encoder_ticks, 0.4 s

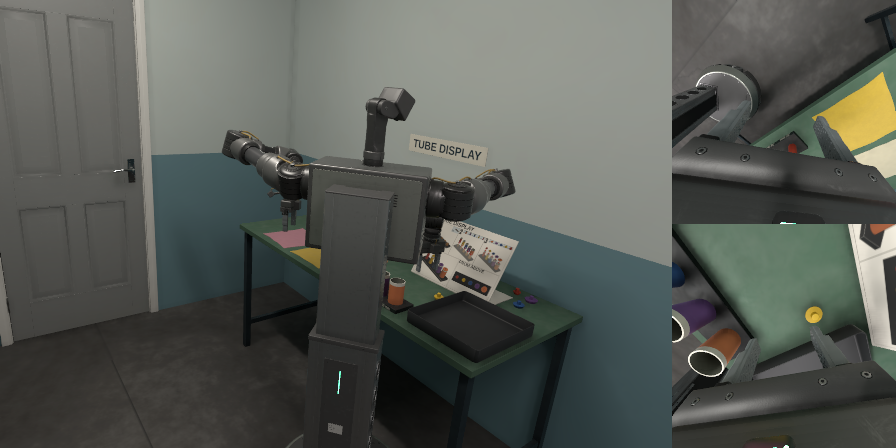R joints 93 27 -115 117 -67 -8 -40, 437 -195 940, 0 0 -100, 60 -80 0, 70. L joints 111 59 -119 120 -75 4 59, 431 400 1031, 0 0 -100, 100 1 0, 88. Torso joints 826. Base. Camera -1347 -240 1636, 93 23 -30, 26 -96 7
3110,2361,736,3379,1285,1958,1597,70,3307,2721,696,3409,1191,2091,2715,88,826,0,0,2048

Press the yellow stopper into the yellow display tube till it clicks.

3064,2441,714,3293,1322,1941,1505,70,3306,2721,696,3408,1191,2091,2713,88,826,0,0,2048
